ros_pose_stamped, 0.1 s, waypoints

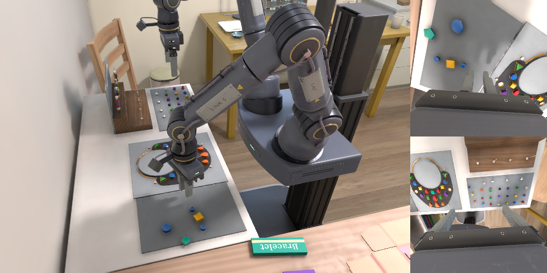R 408 -178 1035, 0 0 -100, 0 -100 0, 110. L 450 232 849, 0 -1 -100, 36 -93 0, 20. Camera 555 830 1497, -21 -77 -61, -97 26 0
right_pose: {position: {x: 0.4080, y: -0.1781, z: 1.0345}, orientation: {x: -1.000, y: 0.000, z: 0.001, w: 0.000}}
right_gripper: {position: 0.1100}
left_pose: {position: {x: 0.4503, y: 0.2323, z: 0.8487}, orientation: {x: 0.983, y: 0.184, z: -0.001, w: 0.003}}
left_gripper: {position: 0.0200}

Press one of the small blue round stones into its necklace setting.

right_pose: {position: {x: 0.4080, y: -0.1787, z: 1.0344}, orientation: {x: -1.000, y: 0.000, z: 0.001, w: 0.000}}
left_pose: {position: {x: 0.4427, y: 0.2735, z: 0.8467}, orientation: {x: 0.985, y: 0.174, z: -0.003, w: -0.002}}
